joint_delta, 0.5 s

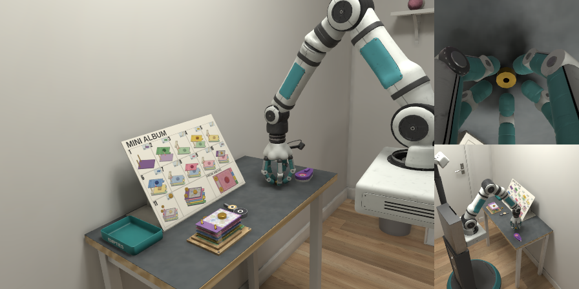R joints 10 28 118 1 34 -99, 513 -80 823, 0 0 -100, 4 100 0, 34, tips 0 -25 146, 24 -8 146, 14 20 147, -14 20 147, -23 -8 147. Torso joints 630. Base. Camera -28 1002 1339, 58 -76 -29, -81 -58 -7

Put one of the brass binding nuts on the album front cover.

R500508500500491500498t500501500i499501500m499498500r501499500l502501500
